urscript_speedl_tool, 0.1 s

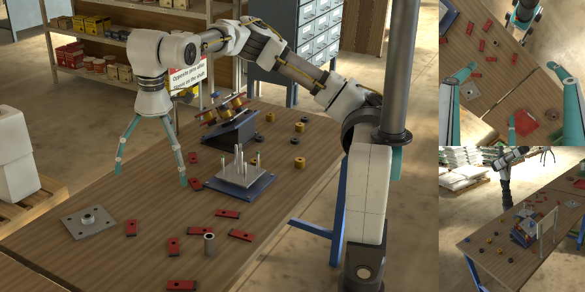R -153 607 1025, 0 100 0, -31 0 -95, 175, tips 0 -96 200, 83 48 200, -83 48 200. Base. Camera 988, -1 48 88, 100 1 0

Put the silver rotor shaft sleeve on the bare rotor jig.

speedl(in_tool([0.000, -0.017, -0.002, 0.00, 0.00, 0.00]), a=5)
rq_move(0)
set_thumb([0.000, 0.000, 0.000])
set_index([0.000, 0.000, 0.000])
set_middle([0.000, 0.000, 0.000])
set_base([-0.001, -0.008, 0.00])
